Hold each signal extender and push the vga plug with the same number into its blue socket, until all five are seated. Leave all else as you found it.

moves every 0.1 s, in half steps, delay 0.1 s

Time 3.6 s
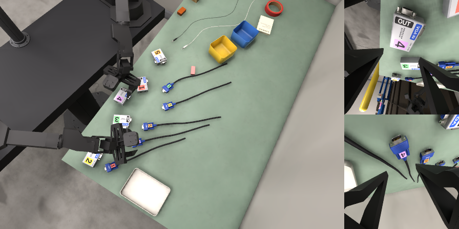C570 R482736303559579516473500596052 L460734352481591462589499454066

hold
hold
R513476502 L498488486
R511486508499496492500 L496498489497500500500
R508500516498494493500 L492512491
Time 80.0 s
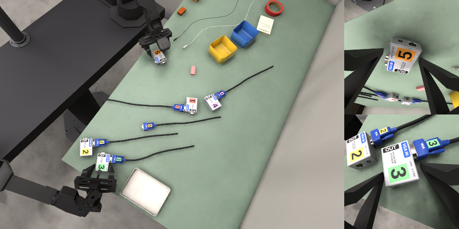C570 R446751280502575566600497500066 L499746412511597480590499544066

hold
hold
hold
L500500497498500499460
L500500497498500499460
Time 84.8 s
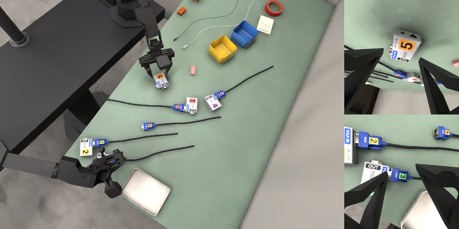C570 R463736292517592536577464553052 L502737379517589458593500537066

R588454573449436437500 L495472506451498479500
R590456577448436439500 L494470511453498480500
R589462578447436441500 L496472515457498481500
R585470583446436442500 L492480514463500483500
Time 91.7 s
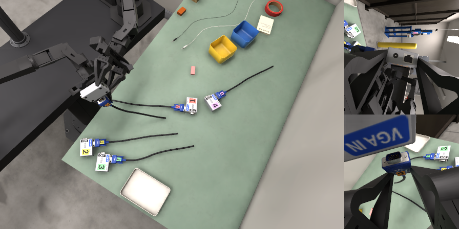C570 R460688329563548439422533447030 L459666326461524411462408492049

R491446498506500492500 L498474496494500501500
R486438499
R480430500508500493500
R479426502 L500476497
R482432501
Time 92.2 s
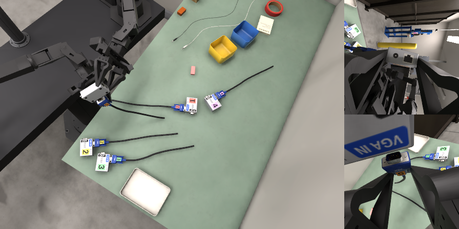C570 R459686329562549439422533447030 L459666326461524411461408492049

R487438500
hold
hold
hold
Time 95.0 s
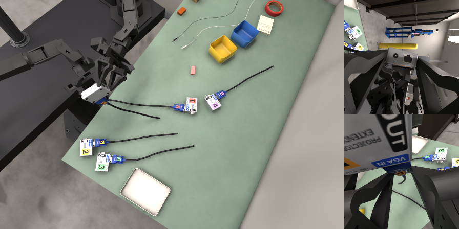C570 R458684329562549439422534447030 L460666326462525411460409491049

R496406489497498480500 L544532498506494492500
R494386485495498476500 L561554498510492487500
R492368481493500472500 L574574501513490482500
R490356480493500470500 L583588502516488479500
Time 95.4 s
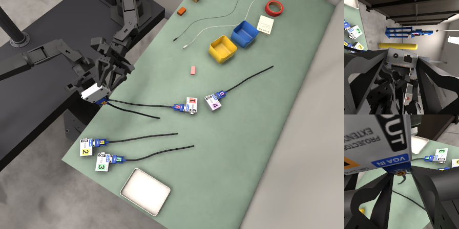C570 R458683328562548438422533447030 L460666326462525411461408491050

R488346479 L590598502517488478500
R490346480495500466500 L590600502518488479500
R490352483497500468500 L583596502517490480500
R491382488503500472500 L556566502511492486500
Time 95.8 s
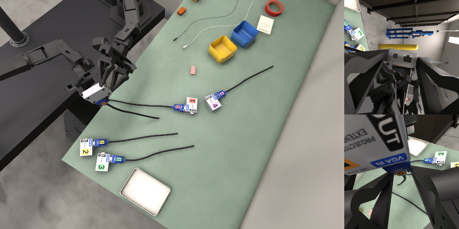C570 R458683327562547437422530445030 L462666326464526411459409490051

R492416497510502477500 L522528501503498492500
R495454504515502484500 L488488503496502499500
R496486509517504490500 L464454505491506506500
R496500509518504493500 L454436505488508509500
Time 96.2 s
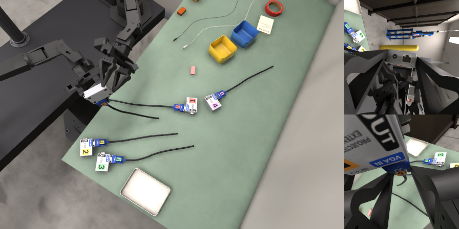C570 R458683328562547437422531446030 L463666326464526410458410491051

R496502509515502496500 L451430506488508513500
R496486505507498498500 L464444505490506510500
R497470500502496494500 L480460503494502505500
R497464500 L483466502
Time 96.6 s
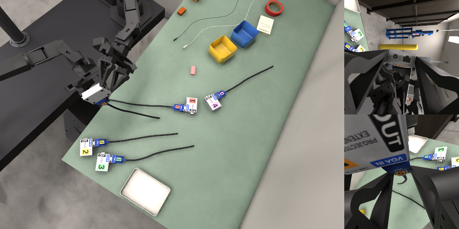C570 R458684328562549439421535449030 L462666326463525411459409492049

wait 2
R497452498500498490500 L496478502496500502500
R496440495498498489500 L509494502500498497500
R496420492496498485500 L529516501503496492500
R496400489496498479500 L549540501507492488500
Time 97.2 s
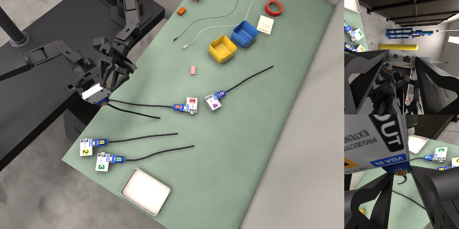C570 R458684328562549439422534448030 L462666326463525411460409491049

R495378486494498475500 L570562503512490481500
R493358482491498471500 L589586504515488476500
R490348483493498470500 L596600504518488476500
R489338484496500462500 L588612506520490477460
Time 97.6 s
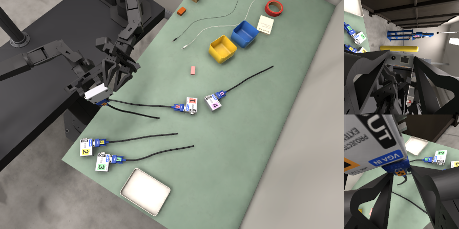C570 R458683329563546437423528443027 L470667327469528409455411488041

R490344477 L549602504521496486460
hold
hold
hold
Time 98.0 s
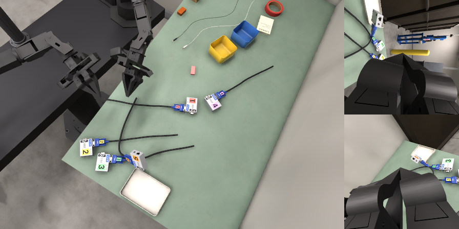C570 R457669327568537437427538444000 L476681327472538412450416479000

R497476498502500494500 L500476500496500499500
hold
L500476500
hold
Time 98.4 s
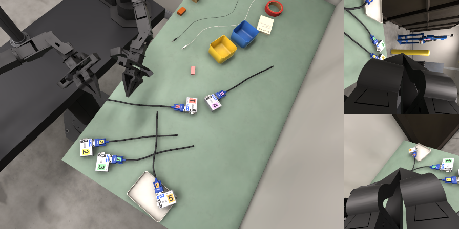C570 R457669327568537437427539444000 L476681327472539412450416479000

hold
R495476494508500493530 L503474502494500498540
R492476487514502491500 L505474506494498498540
R487482478530506487500 L512478511495498494540
R483482465544510481500 L518482513494498491535
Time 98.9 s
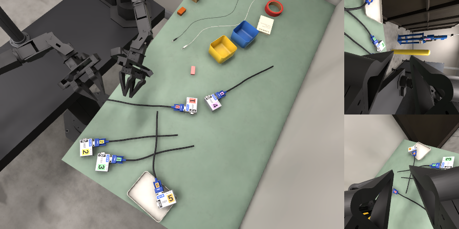C570 R457672327568540438426542447030 L476682328473539412449417479040

R479488454563518472500 L528484519494498488500
R481498448575524469500 L536486522493498482500
R481506448584530468500 L547490527496496479500
R484512448588536468500 L555496531496496475500
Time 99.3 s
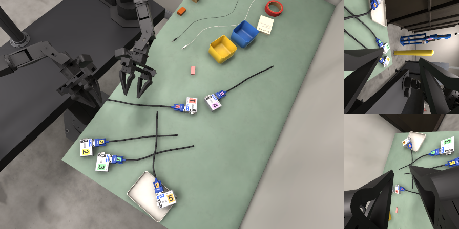C570 R455676321566552447429566477030 L481686330476542412442421478066

R487514450588540468500 L564504535497496470500
R493518452588544468500 L570512537498498469500
R499520454586548472500 L573522539501498468500
R506522455585552473500 L573532542503498470500
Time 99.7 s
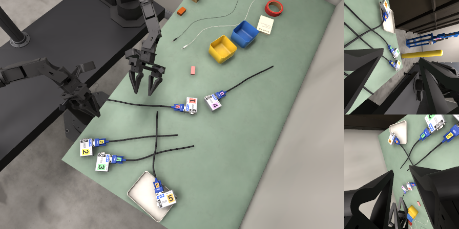C570 R454685313563566459441575529030 L491692335483547413430432477066

R512534457581554475500 L571542543505498469500
R517546460580558477500 L569548544507498470500
R523550462577560477500 L568554543509500474500
R527550463576562479500 L566558542511500476500
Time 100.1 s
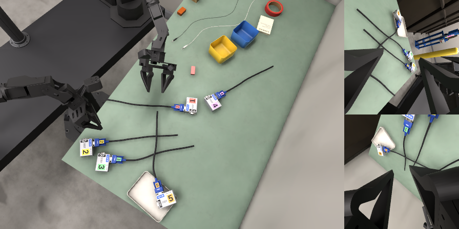C570 R457693307560574470467557575030 L502701342491553416420446474066

R537548463576562479500 L566562542512500477500
R546542462576564479500 L563560542512502477500
R554540461574564478500 L559558541511502478500
R561540458574566478500 L559558541513502480500
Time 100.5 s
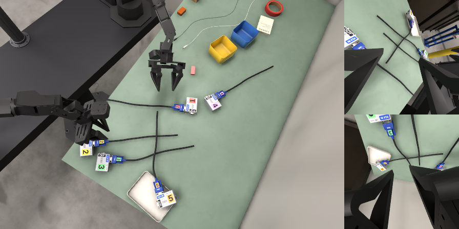C570 R461702302558579479499526596030 L510710348496559419414457473066

R567538460572566477500 L554556538512502484500
R573540459572566477500 L549552531511502486500
R575540459571568478500 L540546527510502487500
R581538458572568477500 L530536523508502489500
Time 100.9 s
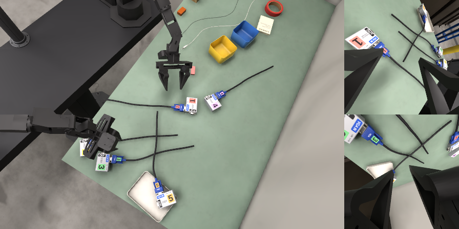C570 R471712295560579488537485592030 L518720354501565424410468472066

R584538458571566475500 L522526517
R588540458569564474500 L518518513504500495500
R591542458566562475500 L513510510502500497500
R588542458562558477500
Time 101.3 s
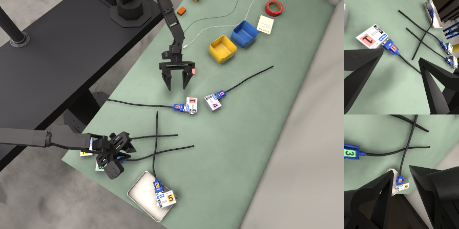C570 R484724288565576496566446553030 L522725356502567426408472472066

R579534464551546478500 L506498505
R567522470539534481500
R550506480524522485500
R536492489514512488500
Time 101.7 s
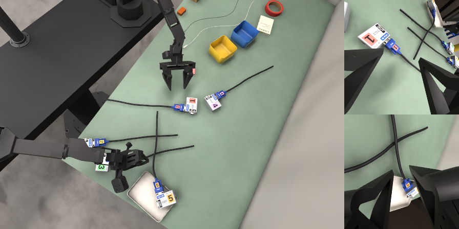C570 R494733283570572498570432522030 L522726357502568427408473472066

R522482497
hold
hold
R512472497
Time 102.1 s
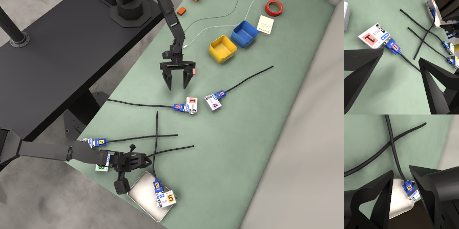C570 R495735283571571499570431519030 L522726357502568427408473472066

hold
R517478500
R520486503499500494500
R529500504
R535512503500500497500
R538514506
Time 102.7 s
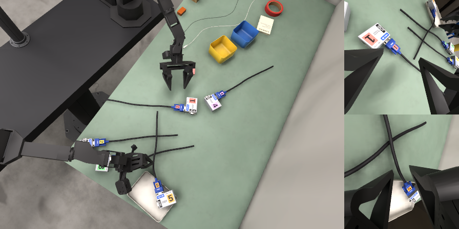C570 R497737282571571498570431518030 L522726357502568427408473472066

R535508506501502496500
R528496506
R521486506500500493470
hold
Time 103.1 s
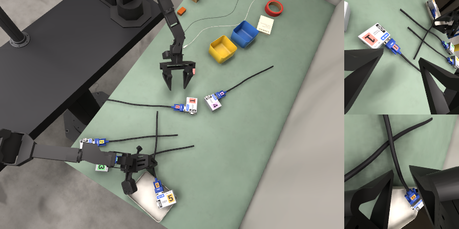C570 R501743283570571498571431517030 L522726357502568427408473472066

hold
hold
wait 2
R514452501499500492500
R516436499500500490500
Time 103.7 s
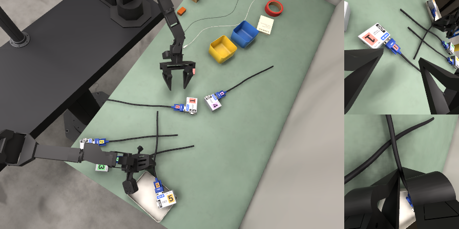C570 R501743283570571498570431517006 L522726357502568427408472472066

R514432498
R512430497501500488500
R512418494502500487500
R513400490502500484500
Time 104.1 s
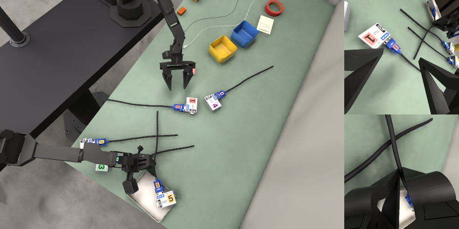C570 R501742283570571498571431517006 L522726357502568427408472472066

R512374484503500480500
R514352481504498475500
R511334478503498472500
R508322479504496471500
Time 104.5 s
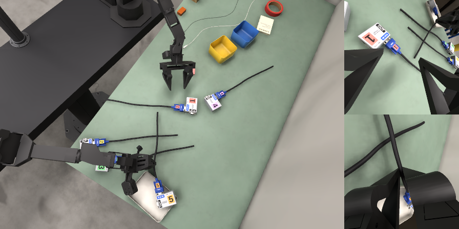C570 R502734282573568500567428517006 L522726357502568427408472472066

R501316488503494470500
R496314499500490470500
R487320520497488473500
R481332538496484479500
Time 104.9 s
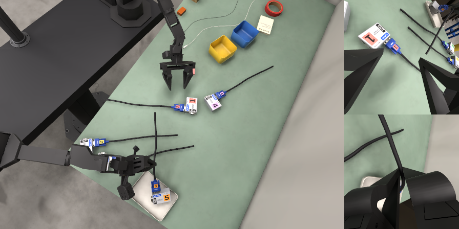C570 R501717280579561504560422518006 L522726357502568427408472472066

R477352550495482484500
R474374558492480487500
R475394556490482490500
R477408548492484491500
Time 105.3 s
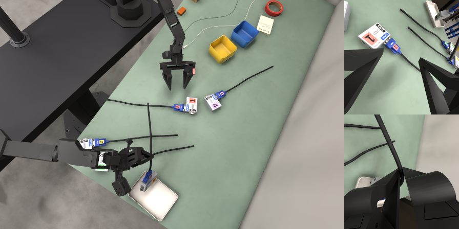C570 R498704286580559509555421525006 L522726357502568427408472472066

R484416535493488492500
R489418524494490491500
R493418512497494488500
R498414506
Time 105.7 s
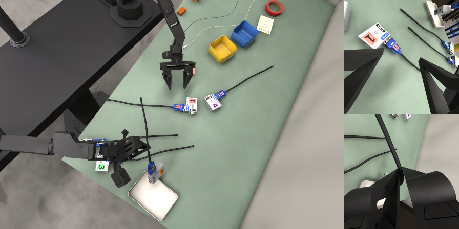C570 R496703292578561513556423531006 L522726357502568427408472472066

hold
hold
hold
hold
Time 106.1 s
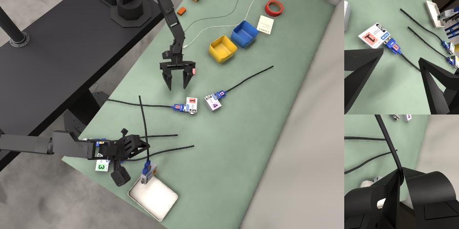C570 R496702292578561513555423531006 L522726357502568427408472472066

hold
hold
hold
hold
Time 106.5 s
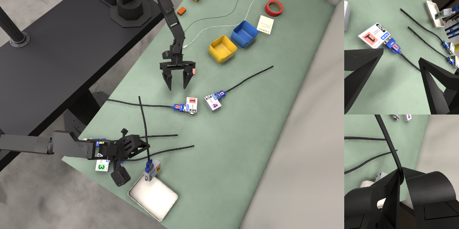C570 R496702292578561513555423531006 L522726357502568427408472472066

hold
hold
hold
hold
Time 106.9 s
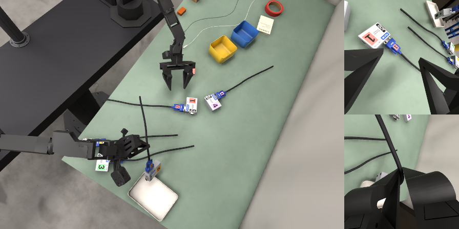C570 R496702292578561513555423531006 L522726357502568427408472472066

hold
hold
hold
hold
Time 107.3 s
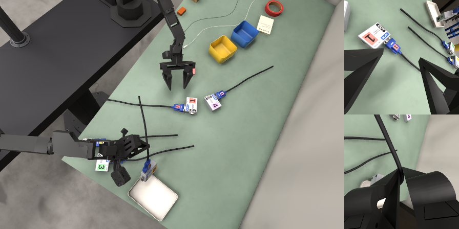C570 R496702292578561513555423531006 L522726357502568427408472472066

hold
hold
hold
hold
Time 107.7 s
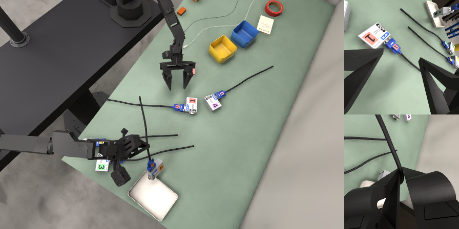C570 R496702292578561513555423531006 L522726357502568427408472472066

hold
hold
hold
hold
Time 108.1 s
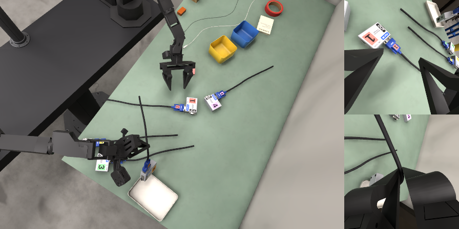C570 R496702292578561513555423531006 L522726357502568427408472472066

hold
hold
hold
hold
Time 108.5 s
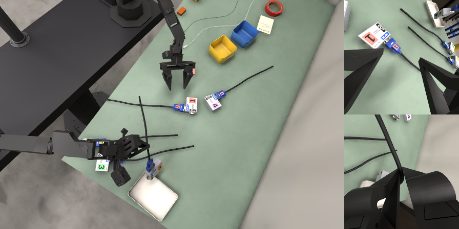C570 R496702292578561513555423531006 L522726357502568427408472472066

hold
hold
hold
hold
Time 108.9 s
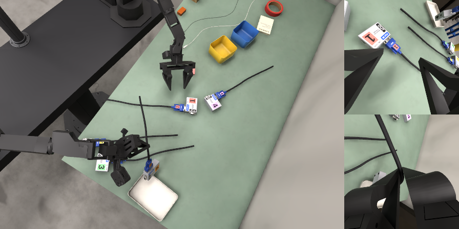C570 R496702292578561513555423531006 L522726357502568427408472472066

hold
hold
hold
hold
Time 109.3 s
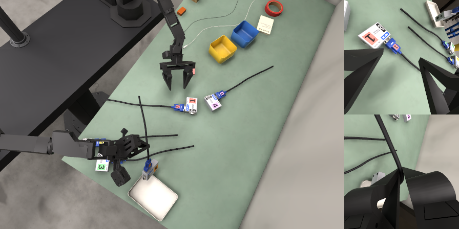C570 R496701292578561513555423531006 L522726357502568427408472472066

hold
hold
hold
hold
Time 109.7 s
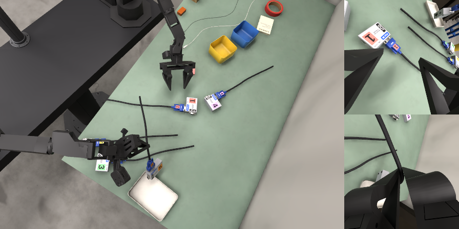C570 R496701292578561513555423531006 L522726357502568427408472472066

hold
hold
hold
hold
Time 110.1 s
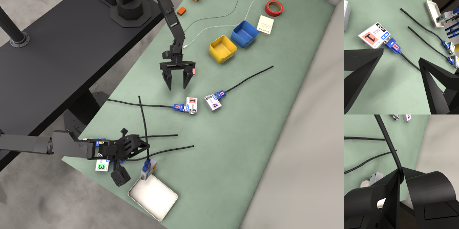C570 R496701292578561513555423531006 L522726357502568427408472472066

hold
hold
hold
hold
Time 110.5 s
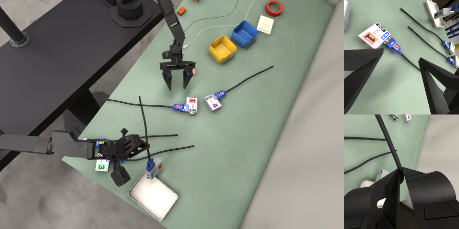C570 R496701292578561513555423531006 L522726357502568427408472472066

hold
hold
hold
hold
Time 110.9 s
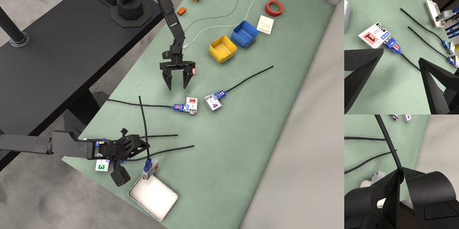C570 R496701292578561513555423531006 L522726357502568427408472472066

hold
hold
hold
hold
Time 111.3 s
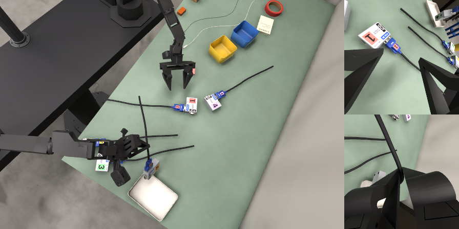C570 R496701292578561513555423531006 L522726357502568427408472472066

hold
hold
hold
hold
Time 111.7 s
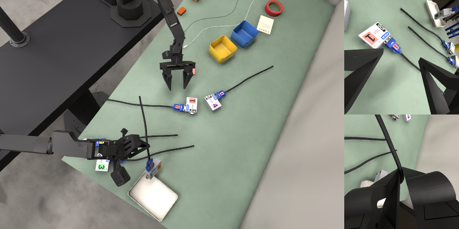C570 R496701292578561513555423531006 L522726357502568427408472472066

hold
hold
hold
hold
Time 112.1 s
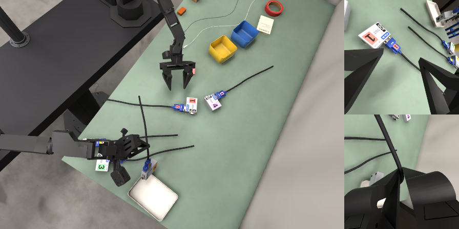C570 R496701292578561513555423531006 L522726357502568427408472472066

hold
hold
hold
hold
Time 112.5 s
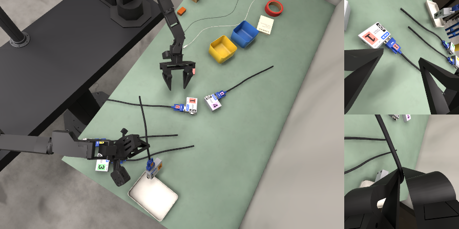C570 R496701292578561513555422531006 L522726357502568427408472472066

hold
hold
hold
hold
